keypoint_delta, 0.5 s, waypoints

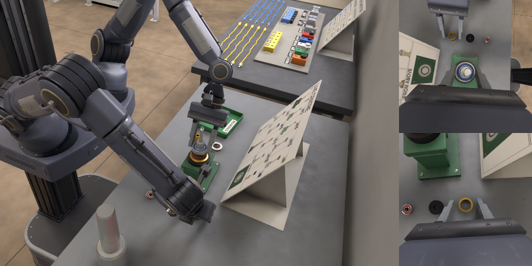R 54 730 538, 20 87 46, 92 0 -39, 54. L 53 623 696, -19 87 -46, -93 0 38, 46. Base. Camera 747, 5 64 77, 100 -8 0

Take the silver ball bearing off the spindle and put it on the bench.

R498426506 L495390512508499497491499504 B500500500
